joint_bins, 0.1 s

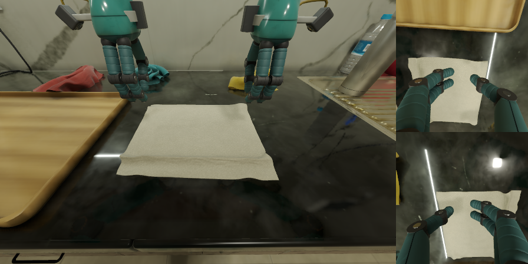R joints 87 48 -77 97 89 -83 -114, 461 -116 927, 1 0 -100, -100 -1 -1, 30, tips 0 -24 145, 12 23 146, -12 23 146. L joints 87 50 -78 98 -89 82 66, 459 121 931, 0 -2 -100, 100 -1 0, 29, tips 0 24 145, 12 -23 147, -12 -23 147. Torso joints 488. Base. Head 0 42. Camera 192 0 1051, 74 0 -67, 0 -100 0

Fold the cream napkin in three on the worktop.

126 125 121 122 126 135 125 56 128 131 128 128 127 128 128 126 128 127 124 121 122 126 121 125 58 128 128 128 128 129 128 128 129 128 128 128 128 128 128 128
